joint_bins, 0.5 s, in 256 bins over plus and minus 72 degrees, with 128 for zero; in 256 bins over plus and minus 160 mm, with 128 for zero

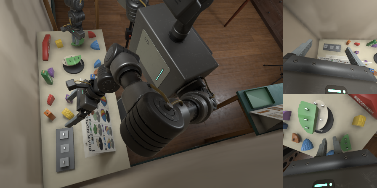R joints 80 88 -119 116 -42 -18 -95, 326 -520 965, 19 5 -98, 40 -91 3, 20. L joints 129 5 -102 127 -83 -13 5, 512 59 1331, 71 -1 -71, -32 -89 -31, 110. Torso joints 919. Base. Camera 484 281 1955, -36 -24 -90, -85 48 21

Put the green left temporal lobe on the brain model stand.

122 131 127 131 135 108 158 47 128 128 128 128 128 128 128 255 128 128 128 128
